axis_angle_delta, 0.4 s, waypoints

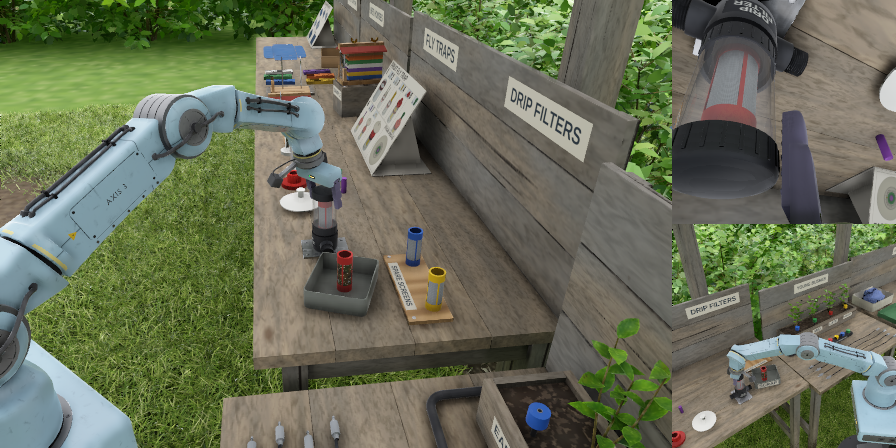R 793 38 135, 21 -2 -98, 9 100 0, 64. Camera -60 -641 669, 71 51 -49, 59 -81 1

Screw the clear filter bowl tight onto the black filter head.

position: -2.6 -0.6 0.0; rotation: -0.01 0.00 1.00 46.1; gripper: 6.9
